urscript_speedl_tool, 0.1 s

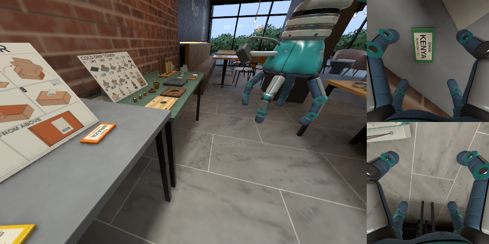R 195 122 242, 0 100 0, 77 0 64, 101, tips 0 -57 123, 57 0 123, 0 57 123, -57 0 123. L -690 130 118, 1 100 1, 99 -1 -14, 100, tips 0 56 124, 57 0 123, 0 -57 124, -56 0 123. Base. Head 0 33. Camera 1045, 0 54 84, 100 0 0

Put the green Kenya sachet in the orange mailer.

speedl(in_tool([0.000, 0.000, 0.000, 0.00, 0.00, 0.00]), a=5) # right
rq_move(51) # right
set_thumb([0.000, 0.000, 0.000]) # right
set_index([0.000, 0.000, 0.000]) # right
set_middle([0.000, 0.000, 0.000]) # right
set_ring([0.000, 0.000, 0.000]) # right
speedl(in_tool([0.005, 0.003, -0.001, -0.04, 0.01, -0.07]), a=5) # left
rq_move(52) # left
set_thumb([0.000, 0.000, 0.000]) # left
set_index([0.000, 0.000, 0.000]) # left
set_middle([0.000, 0.000, 0.000]) # left
set_ring([0.000, 0.000, 0.000]) # left
set_base([0.000, 0.000, 0.00])
set_head([0.00, 0.00])
